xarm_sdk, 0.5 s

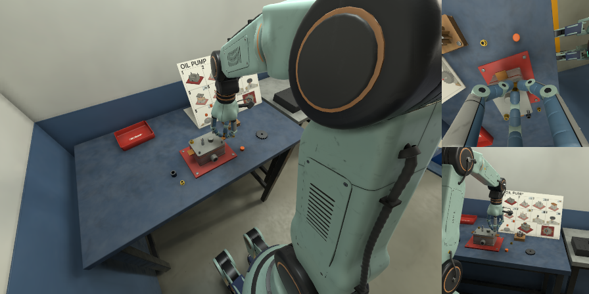R 410 -86 122, 0 1 -100, -67 74 1, 9, tips 0 -12 146, 10 6 146, -12 6 147. Camera 47 168 554, 55 -36 -76, -55 -84 0
arm.set_servo_cartesian([410.3, -85.5, 121.8, 179.7, 0.5, -138.1])
arm.set_gripper_position(53)
arm.move_thumb(0.0, -12.1, 146.4)
arm.move_index(10.4, 6.3, 145.8)
arm.move_middle(-11.6, 5.9, 147.0)

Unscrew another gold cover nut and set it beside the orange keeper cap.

arm.set_servo_cartesian([421.2, -144.3, 99.5, 179.7, 0.2, -196.1])
arm.set_gripper_position(0)
arm.move_thumb(0.0, -3.1, 142.4)
arm.move_index(0.5, -0.1, 139.8)
arm.move_middle(-0.4, -1.4, 140.7)
